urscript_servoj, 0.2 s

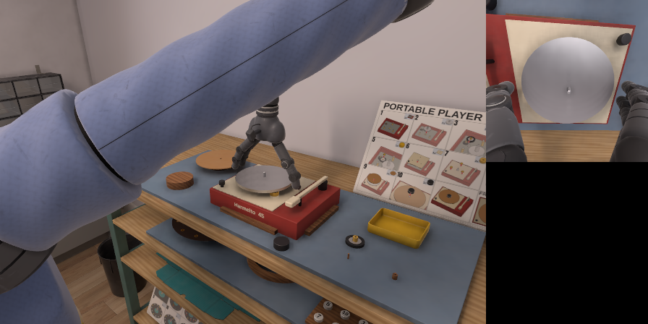R joints 121 31 -118 108 -69 22 76, 735 -126 98, -1 4 -100, 2 100 4, 152, tips 0 -105 169, 15 105 169, -15 104 170. Torso joints 566. Base. Camera 29 -657 506, 69 61 -39, 65 -76 -3
servoj([2.1135, 0.5336, -2.0552, 1.8889, -1.2113, 0.3886, 1.3321])
rq_move(0)
set_thumb([0.000, -0.105, 0.169])
set_index([0.015, 0.105, 0.169])
set_middle([-0.015, 0.104, 0.170])
set_torso([0.566])
set_base([0.000, 0.000, 0.0000])

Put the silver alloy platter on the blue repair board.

servoj([2.1016, 0.5340, -2.0582, 1.8928, -1.2036, 0.3738, 1.3363])
set_index([0.015, 0.104, 0.170])
